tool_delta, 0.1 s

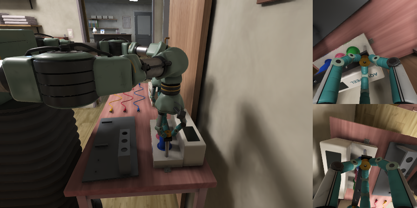R 47 328 479, 0 100 0, -97 0 23, 21, tips 0 -18 146, 17 10 145, -15 10 146. L 25 329 734, 0 100 0, -11 0 99, 21, tips 0 18 145, 16 -10 145, -16 -9 146. Base. Camera 475, 1 42 91, 100 -2 0

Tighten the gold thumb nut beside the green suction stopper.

R501500500500500575485t500518491i479488488m521488487 L499500500500500575485t500480489i474516482m527516481 B500500500
